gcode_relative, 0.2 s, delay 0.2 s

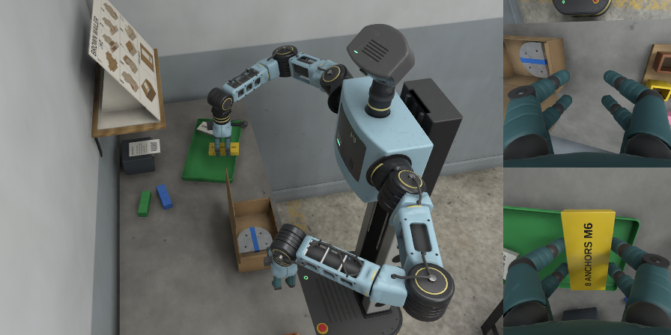R 443 -335 95, 0 -1 -100, 20 98 0, 47, tips 19 -30 131, 19 33 131, -19 33 131, -19 -30 131. L 381 259 172, 0 -26 -97, 2 97 -26, 40, tips 19 27 131, 19 -28 131, -19 -28 131, -19 28 131. Base. Camera 575 890 1249, -13 -69 -72, -98 20 -1

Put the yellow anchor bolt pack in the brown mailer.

T1 G91 G1 X-12.5 Y43.2 Z4.7 A0.0 B0.1 C2.2 S32.0
T2 G91 G1 X0.0 Y0.0 Z0.0 A0.0 B0.0 C0.0 S39.9
